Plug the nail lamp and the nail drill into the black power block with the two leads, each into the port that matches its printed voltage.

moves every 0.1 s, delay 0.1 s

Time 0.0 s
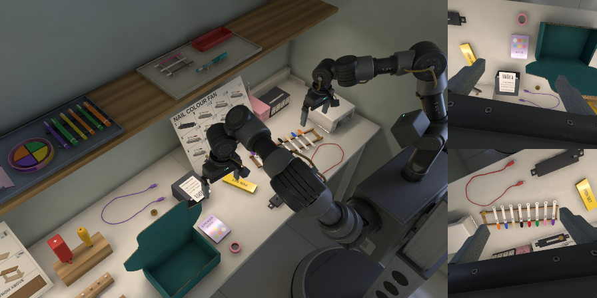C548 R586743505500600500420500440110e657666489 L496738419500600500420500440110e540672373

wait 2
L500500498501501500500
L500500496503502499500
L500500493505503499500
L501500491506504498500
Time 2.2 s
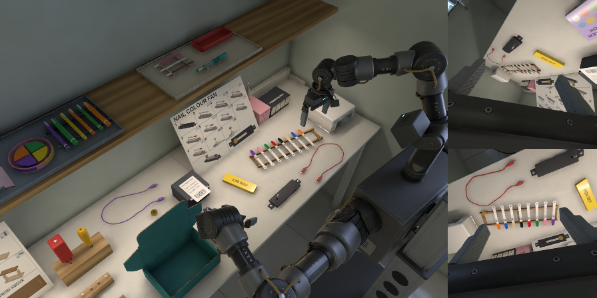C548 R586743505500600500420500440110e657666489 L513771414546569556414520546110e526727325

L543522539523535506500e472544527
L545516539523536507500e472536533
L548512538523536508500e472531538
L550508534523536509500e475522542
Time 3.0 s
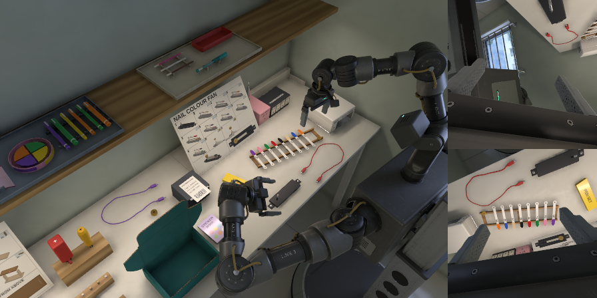C548 R586743505500600500420500440110e657667489 L549781440579554528494461592110e504752353

L538501508517531509500e487486544
L533501503515529509500e492482541
L528502500513527508500e493480537
L523502498511525508500e495479535
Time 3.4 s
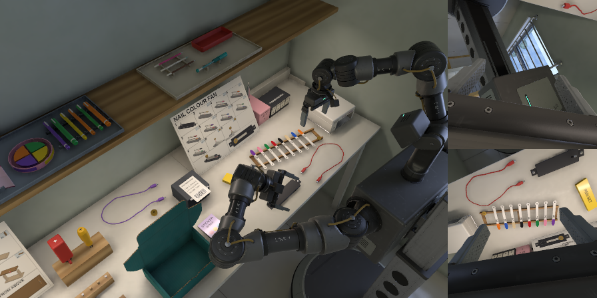C548 R586743505500600500420500440110e657666489 L564782443580560506537444574110e499747371

L519502496509522507500e498478530
L515502495507519506500e500478525
L512502494506517505500e501481521
L508502495505514504500e502483517
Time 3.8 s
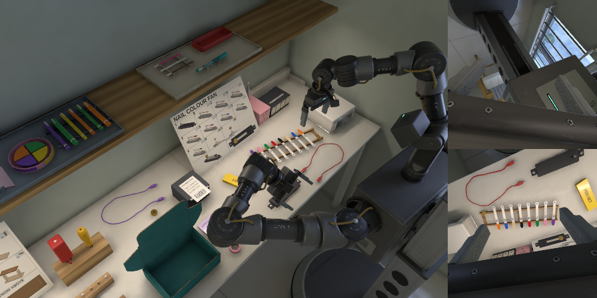C548 R586743505500600500420500440110e657666489 L571783441573567491561441552110e498738383

L506502495504511503500e502486512
L504502496502508503500e501489510
L502501497501505502500e501493506
L501500499
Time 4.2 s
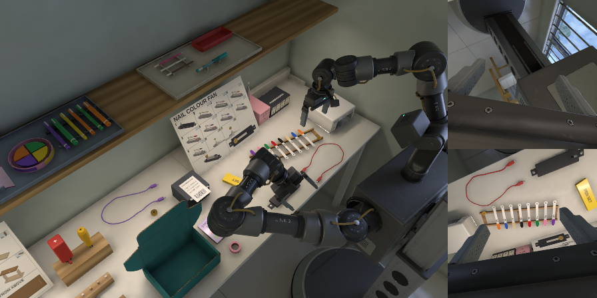C548 R586743505500600500420500440110e657666489 L574784439568571484571441539110e499732390

hold
hold
B501500498
B505500489
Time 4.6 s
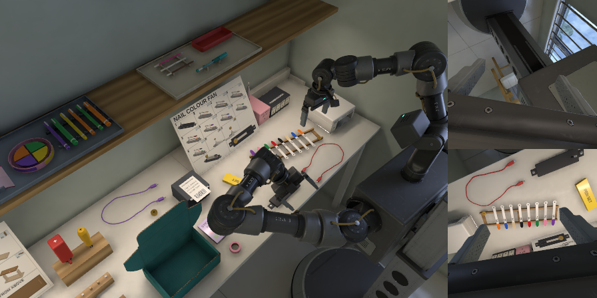C548 R586743505500600500420500440110e657666489 L574784439568571483571441539110e499731390

B512500473
R501501503 L500500503 B519499457
B524499444
B528498436
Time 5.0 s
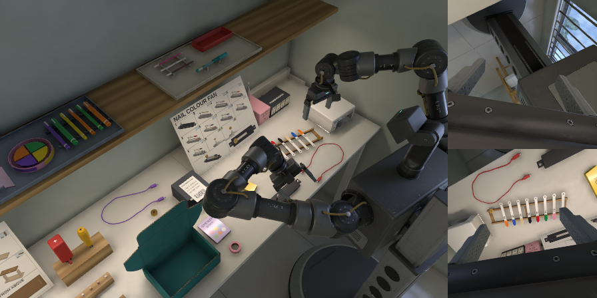C548 R592743516500600500415500448110e660666492 L573784452566571477574441532110e495731405

B530498433
B530498433
B528498439
B523499448
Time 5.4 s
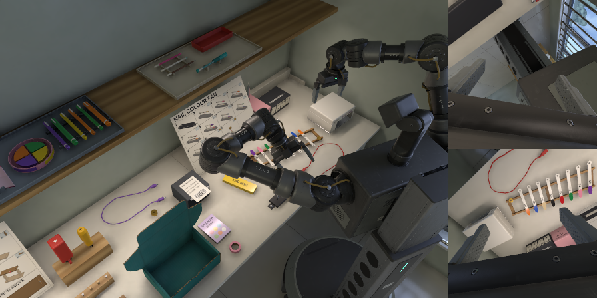C548 R607743538500600500406500466110e669666501 L576784479560571464579441516110e490731448

B517499462
B510500477
hold
R498499497 L499500497
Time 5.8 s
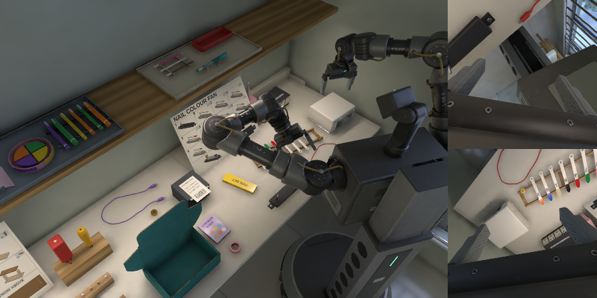C548 R616743548500600500403500475110e675666505 L579784492556571458581441508110e491731474

hold
hold
hold
R501500501
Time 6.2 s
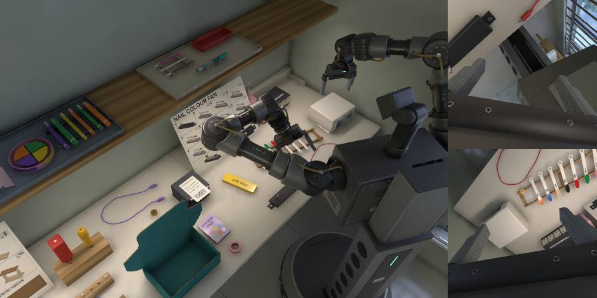C548 R615743547500600500403500475110e675666505 L579784491556571458581441508110e491732474

hold
hold
R499507500498503500460 L504505499500503502460
R499516501496508499460 L509511498500507505460
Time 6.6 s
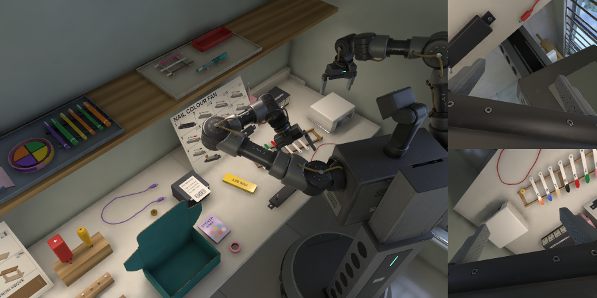C548 R615743547500600500403500476110e675666505 L579784491556571458581441508110e491732474

R497531502491516499460 L517522497500514510460
R495544502488523499460 L523531496500520514460
R492554503485528500460 L530536495502525517460
R490558502484530501460 L534535495504527519465
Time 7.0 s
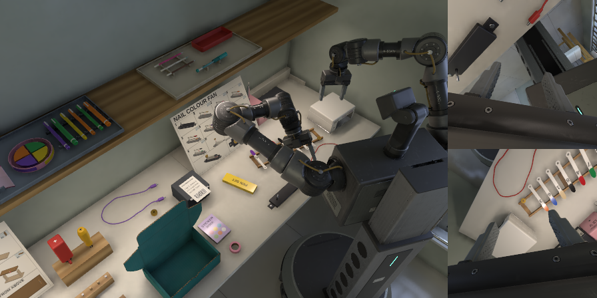C548 R614757547500599487400500500071e674672515 L586793489535578449588454490058e501729491

R486558496486532503466 L536530499507528520500e602485575
R484555489490533504500 L536524506509526520500e612482559
R483550482494533504500 L534519513510524519500e612478540
R484544478496530503500 L531515517510521517500e607473521
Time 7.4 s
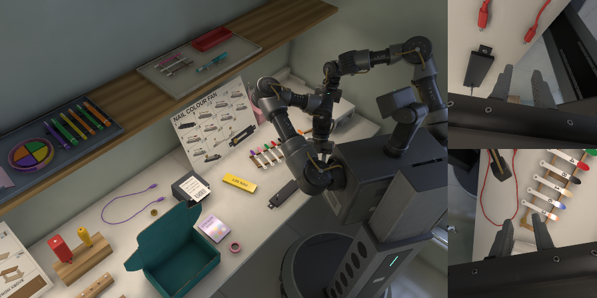C548 R608780545487595472410500543030e677689537 L600805490493587451587481454030e539724521

R487532481498522502500 L522510516509515512500e578478507
R491520487499515502500 L514506512507510507500
R495509494 L506503506
R498503498
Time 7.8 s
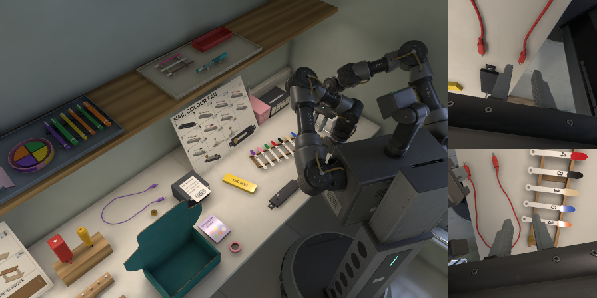C548 R603792538477594474426500567030e679700546 L608809496470589464577500436030e574717526

R499500500500500500500 L500501500500500500500
R500500500
hold
L499503498
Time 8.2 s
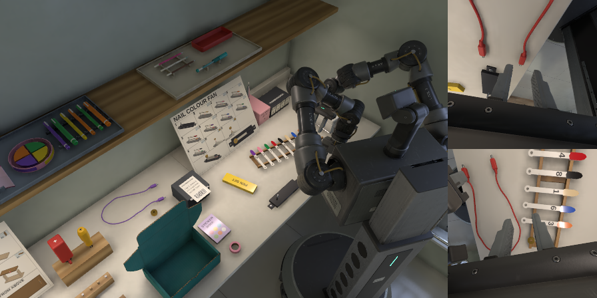C548 R603792538477594474426500567030e679700546 L608809496470589464577500436030e574717526

L496510495
L493519491
L491526488500501500500
L492527488
